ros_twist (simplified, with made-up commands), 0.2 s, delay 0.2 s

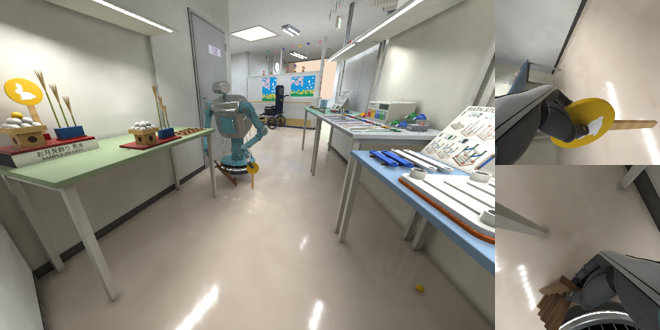R 366 -54 286, -31 77 -56, 24 -50 -83, 7, tips 14 33 124, 20 54 125, 5 55 125. L 338 381 337, -22 43 -88, -87 -49 -2, 4, tips 15 -34 125, 21 -53 126, 5 -54 125. Base. Camera 1866 1159 1036, -82 -45 -37, -47 88 -1

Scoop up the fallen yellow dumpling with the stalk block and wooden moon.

right_twist: {linear: {x: 0.033, y: -0.036, z: 0.033}, angular: {x: -0.19, y: -0.24, z: 0.25}}
right_gripper: {position: 0.000}
right_thumb: {thumb_x: 0.000, thumb_y: 0.000, thumb_z: 0.000}
right_index: {index_x: 0.000, index_y: 0.000, index_z: 0.000}
right_middle: {middle_x: 0.000, middle_y: 0.000, middle_z: 0.000}
left_twist: {linear: {x: 0.000, y: 0.000, z: 0.000}, angular: {x: 0.00, y: 0.00, z: 0.00}}
left_gripper: {position: 0.000}
left_thumb: {thumb_x: 0.000, thumb_y: 0.000, thumb_z: 0.000}
left_index: {index_x: 0.000, index_y: 0.000, index_z: 0.000}
left_middle: {middle_x: 0.000, middle_y: 0.000, middle_z: 0.000}
cmd_vel: {linear: {x: 0.000, y: 0.000}, angular: {z: 0.00}}
